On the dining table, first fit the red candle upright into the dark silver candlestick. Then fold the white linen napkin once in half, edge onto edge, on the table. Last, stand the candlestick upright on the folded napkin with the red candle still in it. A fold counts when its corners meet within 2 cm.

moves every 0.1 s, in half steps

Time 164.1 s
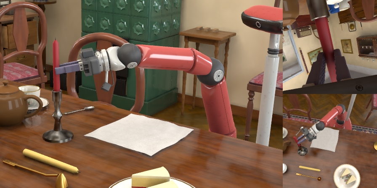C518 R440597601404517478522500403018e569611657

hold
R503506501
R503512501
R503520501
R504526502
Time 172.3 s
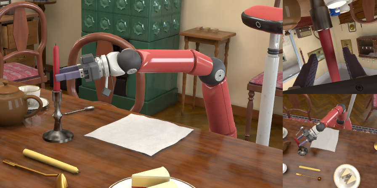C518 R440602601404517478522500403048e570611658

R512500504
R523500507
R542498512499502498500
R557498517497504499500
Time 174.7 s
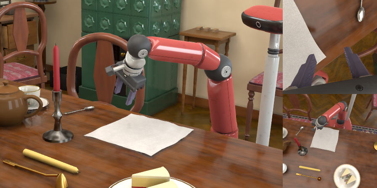C518 R492635645481591538438459567054e576608662

R534542529453556489500
R533540527454554490503
R531536524460550492500
R526530519465542493500
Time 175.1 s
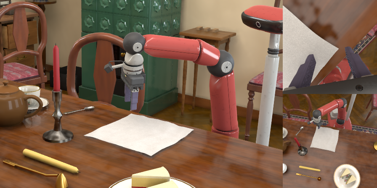C518 R499643651498599510469489595057e580607671

R517522513474530495500
R511514510484518496500
R505508504492508498500
hold
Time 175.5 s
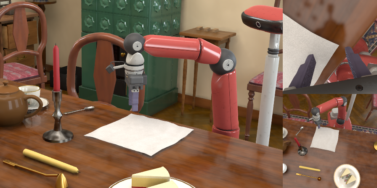C518 R501645652500600499481501598057e582606675

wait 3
R500502500
hold
R500502500
hold
R500502500
hold
R500508500
R499520498
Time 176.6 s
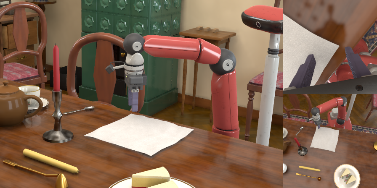C518 R501645652500600499481501598057e582606675

R499530498500502500503
R499534498498502501500
R499530498
R500520500
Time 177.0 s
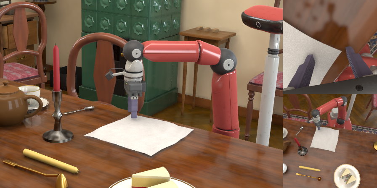C518 R500652652500600499481501598060e583606676

R500512500
hold
hold
R501506495500500500494
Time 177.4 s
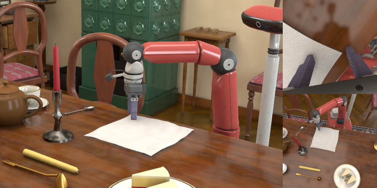C518 R500653652500600498481502598060e583606676

R503506489500500500487
R503506489
R504506491502500499493
R503506489
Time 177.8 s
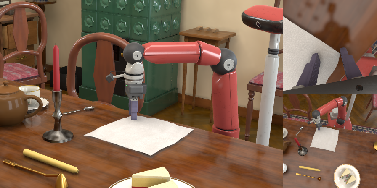C518 R501653649500600498482502598039e583606676

R501506490503500501490
R503506489
R502508492500500500492
R503508489
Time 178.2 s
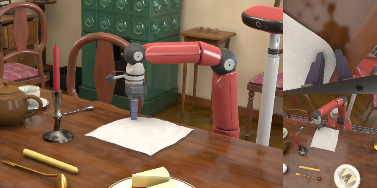C518 R501653647500600498482502598021e583606675

R501508490500500500492
R501508490
R500508493502500499493
R502508492500500500493
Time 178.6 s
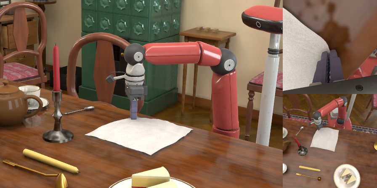C518 R501653645500600499481501598003e582606675

R501508495500500500495
hold
R501506497
hold
R501504497
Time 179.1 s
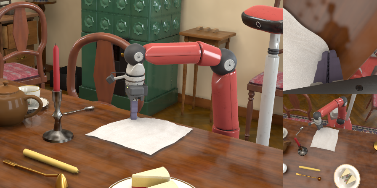C518 R501653645500600499482501598002e583606675

R501500497500498500500
R501494497500494500500
R499480491503480501500
R500466484503468501500
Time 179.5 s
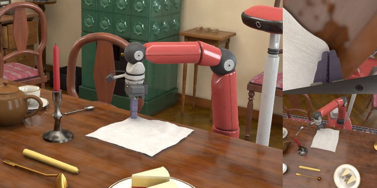C518 R501650644500600499475501597002e582606674

R501456471503458501500
R505450462500450500500
R511452453500448500500
R521456450500452500500
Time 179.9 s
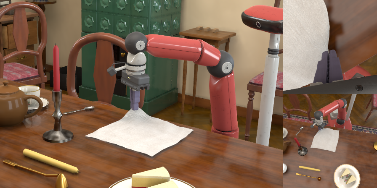C518 R502640636500600500443500582002e579607669

R531462451500456500500
R540468455500456500500
R551476457500456500500
R559484459500458500500
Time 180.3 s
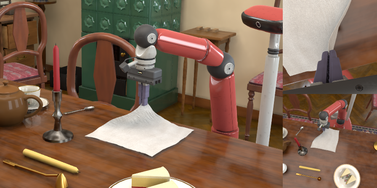C518 R511632625499600501419499558002e580607667

R564494463499460498500
R566502470499460498500
R567512476500462500500
R570522481500462500500
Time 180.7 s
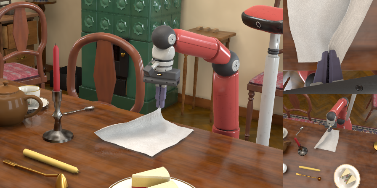C518 R525632618500600501405499531002e585606672

R570530488500460500500
R567536495499460498500
R560542503499464498500
R551542511499466498500
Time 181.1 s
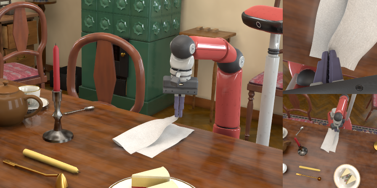C518 R540640616500600500400500502002e591606683

R538534512500474500500
R525524511500484500500
R510514505500492500500
hold
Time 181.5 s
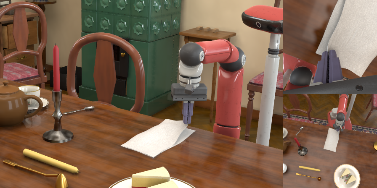C518 R546645618499600500401499488002e593606689

R500502500
hold
hold
R503508501500498500500
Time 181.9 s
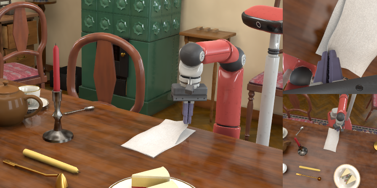C518 R546645618500600500401500488002e593606689

R507514503499496498500
R512522504499494498500
R516528504500492500500
R515526505500492500500
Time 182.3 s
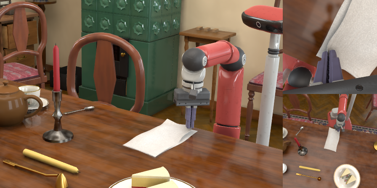C518 R549650619500600500401500483002e594606691

R509518504499494498500
R505510501499496498500
R501504502500498500534
hold
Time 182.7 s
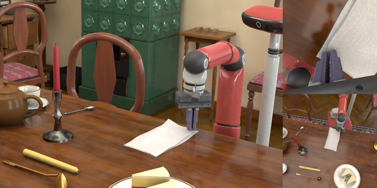C518 R550651619500600500402500481012e595607693

hold
hold
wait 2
R500502500
R505502501
